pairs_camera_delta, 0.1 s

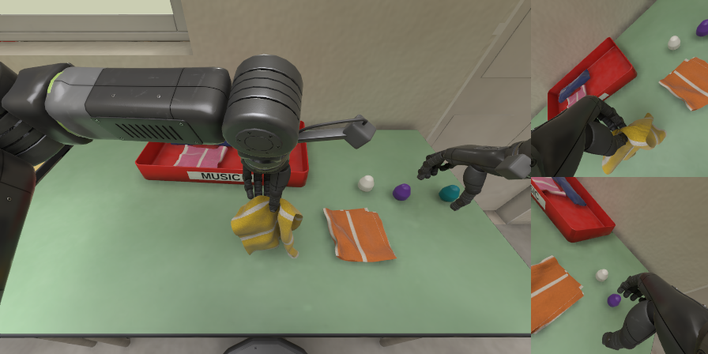R 378 25 470, 0 68 73, -26 -71 66, 72, tips 15 3 125, 21 91 126, 4 90 125, -13 91 122, -27 89 109. L 15 46 395, -1 85 53, -3 53 -85, 1, tips 15 -40 124, 21 -56 125, 4 -55 125, -12 -51 122, -28 -52 109. Base. Head 0 40. Camera 514, 0 -68 -73

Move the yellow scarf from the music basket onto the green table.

R: position x=+0 y=+0 z=+0 grip=+1 thumb thumb_x=+0 thumb_y=-1 thumb_z=+0 index index_x=+0 index_y=+0 index_z=+0 middle middle_x=+0 middle_y=+0 middle_z=+0 ring ring_x=+0 ring_y=+0 ring_z=+0 little little_x=-1 little_y=+4 little_z=-1 | L: position x=+4 y=+10 z=+0 grip=-1 thumb thumb_x=+1 thumb_y=-5 thumb_z=-1 index index_x=-1 index_y=+4 index_z=-1 middle middle_x=+0 middle_y=+2 middle_z=-1 ring ring_x=+0 ring_y=+0 ring_z=+0 little little_x=+0 little_y=+0 little_z=+0 | base forward=+0 left=+0 turn_left=+0.0
